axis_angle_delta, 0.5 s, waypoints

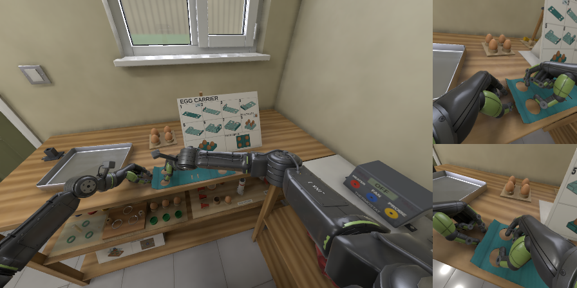R 586 74 15, 1 50 -87, 100 -2 0, 17, tips 17 24 107, 17 68 108, 6 45 63, -10 43 56, -22 41 52. L 586 144 14, -2 -71 -70, -100 3 0, 10, tips 17 -29 125, 15 -64 126, 6 -44 74, -10 -40 66, -21 -39 60. Base. Camera 107 -22 518, 76 -22 -61, -28 -96 0

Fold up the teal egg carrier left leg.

right position: -0.2 -3.7 1.3; rotation: 0.18 0.76 0.62 0.1; gripper: 1.9; thumb: -0.1 -0.1 0.0; index: -0.1 0.4 0.0; middle: 0.0 -0.2 1.0; ring: 0.0 -0.2 0.6; little: 0.1 -0.2 0.8
left position: 0.0 -0.1 0.0; rotation: 0.93 0.35 0.11 0.1; gripper: 1.0; thumb: -0.1 0.0 -0.1; index: 0.0 0.0 0.0; middle: 0.0 0.0 0.0; little: 0.0 0.0 0.0
base: 0.0 0.0 0.0
